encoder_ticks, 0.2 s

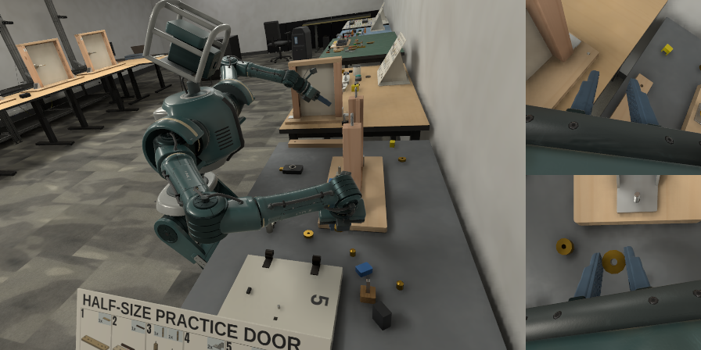R joints 79 50 -86 85 112 -75 -72, 492 -194 810, -11 50 -86, 98 21 -1, 29. L joints 56 120 -67 125 59 -37 57, 374 553 934, 70 31 -65, 41 -91 1, 38. Torso joints 282. Base. Camera 568 -900 1378, -32 82 -48, 95 29 -14
2944,2618,1074,3019,3327,1200,1226,29,2687,3416,1290,3476,2716,1622,2693,38,282,0,0,2048

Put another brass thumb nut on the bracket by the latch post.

2949,2619,1079,3020,3330,1192,1230,1,2687,3417,1290,3476,2716,1621,2693,38,282,0,0,2048
